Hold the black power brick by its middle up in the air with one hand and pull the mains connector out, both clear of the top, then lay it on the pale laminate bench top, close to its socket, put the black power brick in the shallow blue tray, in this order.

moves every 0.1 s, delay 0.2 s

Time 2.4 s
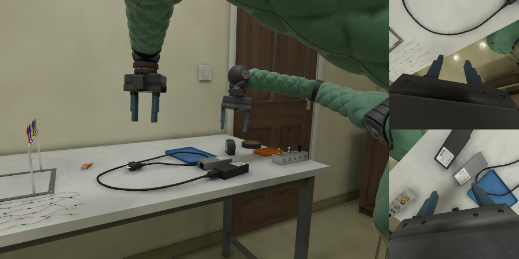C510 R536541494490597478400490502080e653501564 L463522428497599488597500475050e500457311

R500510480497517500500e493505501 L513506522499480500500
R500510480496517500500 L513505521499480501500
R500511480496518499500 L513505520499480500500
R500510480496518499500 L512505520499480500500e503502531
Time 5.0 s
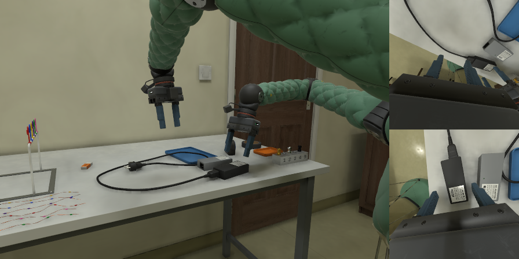C510 R535557468474594479437500577080e643499563 L478531454514598485572500570050e505454342

R497512496 L505498502500488500500
R495518494 L508499505499483499500
R493522494500500501500 L511500507499480499500
R493523494e486510501 L512500508499480499500
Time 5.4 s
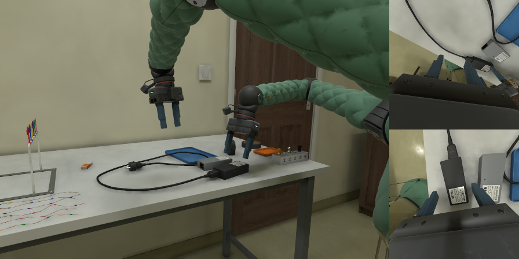C510 R534560468474594478437500577080e641499563 L479531455515598486566500575050e506454342

R494521495 L513499508500480499500
R496516495 L512499508500480498500
R497510496500501501460 L511499507500480498500
R498505497500501500460 L507499505500484499500
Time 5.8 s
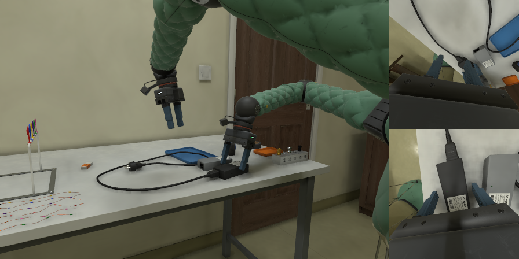C510 R531569466474594478437500577080e636501563 L483531459520597490542500591050e507452344

R499502498500500500460 L505499502500489499500
R500499499500500500460 L503499500500494500500
R501499499500500500490 L501499499
R501499499500500500490
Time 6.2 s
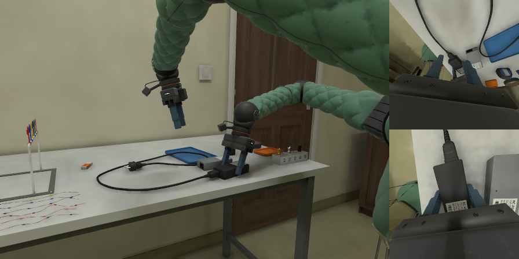C510 R530573465474594478437500578058e633502563 L486532461524597495520500598050e508451344

R501499499500500500490
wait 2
R501488499 L503498501500494499500
R500476500 L505499503500487499500e501501508
R498462503 L507499504500483499500e503499508
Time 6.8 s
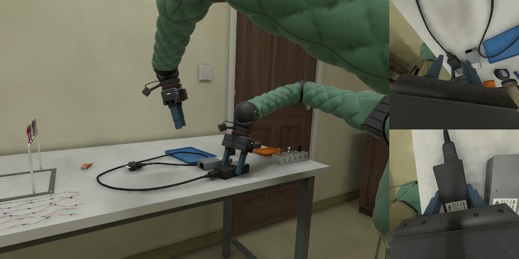C510 R530573465474594478437500578058e634502563 L486532462524597495518500598050e508451344

R495457507 L509499505500482499500e503499507
R487461518 L511499507501481498500
R479469529 L511500509501480498500
R476478535 L511501510500480499500
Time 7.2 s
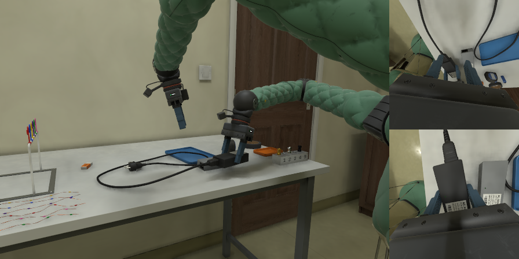C510 R529561467474594478437500578058e636499563 L489532464526597500496501600050e510448344

R477484533500500501500e502498500 L511501510500480499500
R482487526 L512500509501480499500
R488490516 L511499507501481498500
R494493508 L508499506501482499500
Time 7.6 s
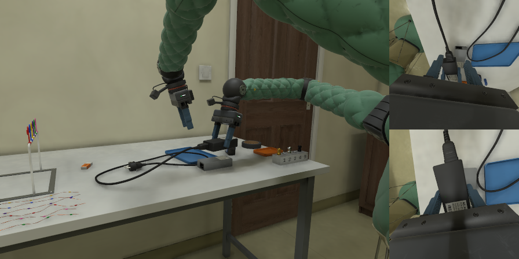C510 R520551480474594478437501578058e638499563 L493533468527596508468501595050e513445345

R497496503 L506499505501484499500
R500497501 L504499504501487499500
L503499502501491499500
L502499500501495500500
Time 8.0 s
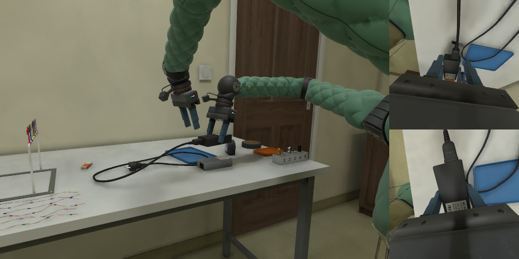C510 R516549485473594478437500578058e638498563 L496533471525595516445501583050e515441345

hold
hold
hold
L502504500
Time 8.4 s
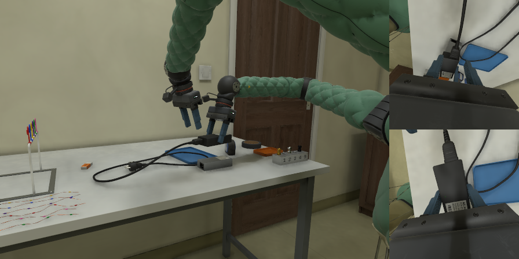C510 R516549486473594478437500578058e638498563 L497533472524595520437500578050e517439345

L504511502500499500500
L506518504
L507522505
L507524504
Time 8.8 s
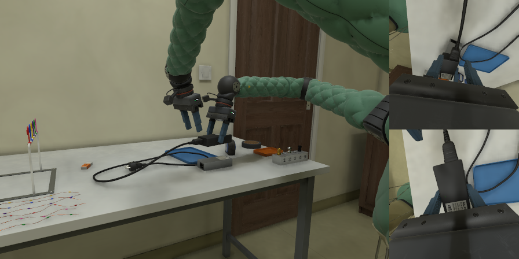C510 R516549486473594478437500578058e638498563 L498537473524595520437500577050e516440346

L507522504
L505517503e498511517
L504511502500500501500e499509515
L503505500
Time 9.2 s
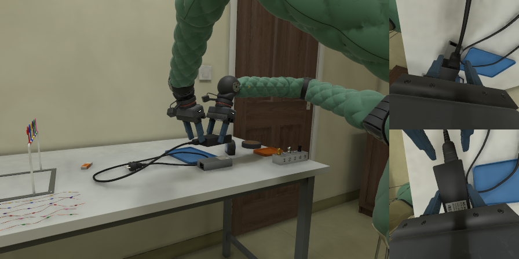C510 R516549486473594478437500578058e638498563 L500547475524595520437500577050e515444350

L502501499
hold
L500499499500500500460
L501499499500500500460
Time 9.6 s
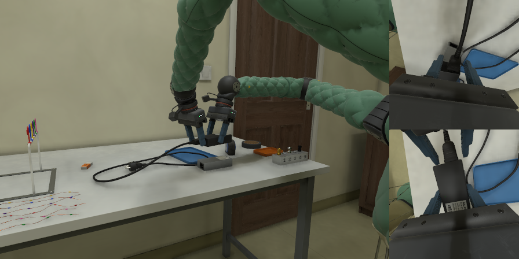C510 R516549486473594478437500578058e638498563 L501549476524595519437500577050e515444352

L501498499500500500460
L501498499500500500473
hold
hold
L500498498
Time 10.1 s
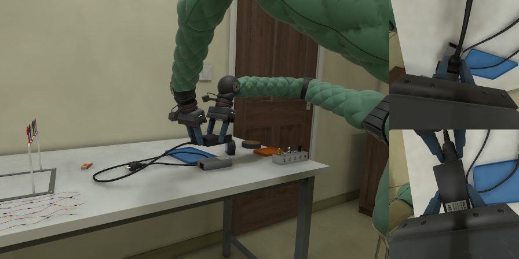C510 R516549486473594478437500578058e638498563 L501550476524595519437500577026e515444352

L498498496
L496498494500500501500
L493498492499500501500
L490498490
L486498487498500502500
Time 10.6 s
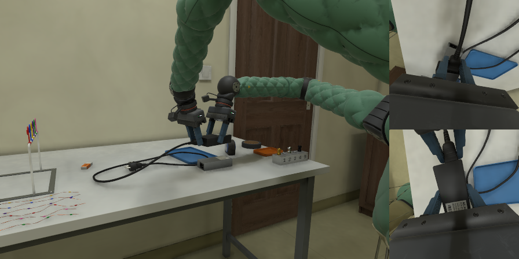C510 R516549485473594478437500577058e638498563 L500550475524595520436500577026e515444351

L483498484
R503496501 L485497485
L489498489
L492499492
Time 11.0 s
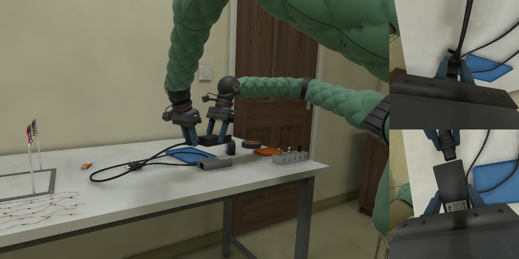C510 R516549486473594478437500578058e638498563 L495549471523596518437501577026e514444349

L496499495
hold
hold
L500509500501496500500
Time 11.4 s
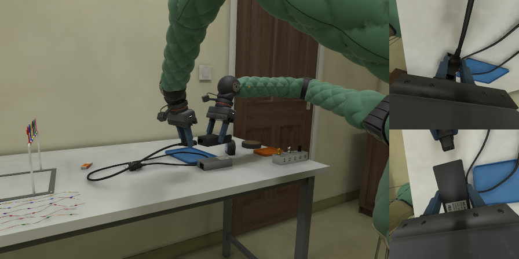C510 R516549486473594478437500578058e638498563 L492549469522596518437501577026e513445347

L500521502501491500500
L499533504502488500500
L499539505502487500500
L499537503501490500500
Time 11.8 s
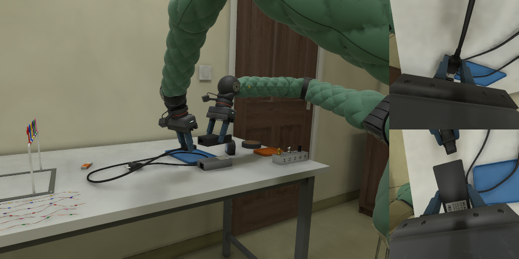C510 R516549485473594478437500578058e638498563 L492556470521596520430500572026e513446348

L500530501501494500500
L501522499
L501514498
L501506499
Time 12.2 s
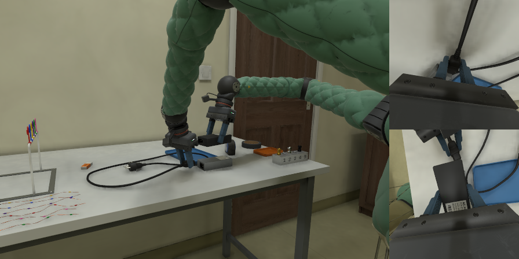C510 R516549486473594478437500578058e638498563 L491571471519595524422499563026e511451352

L501502499500500500524
hold
hold
hold
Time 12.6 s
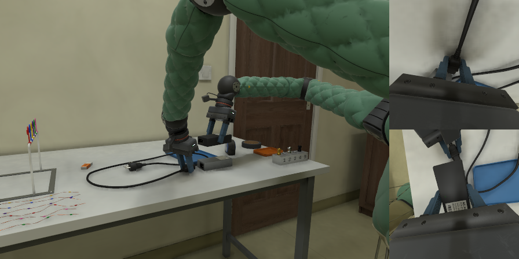C510 R516549485473594478437500578058e638498563 L492574471519595524422499563037e510453353

hold
hold
R495498507 L499489497
R488499517500502500500 L497477495
R481499527500503500500 L496466491
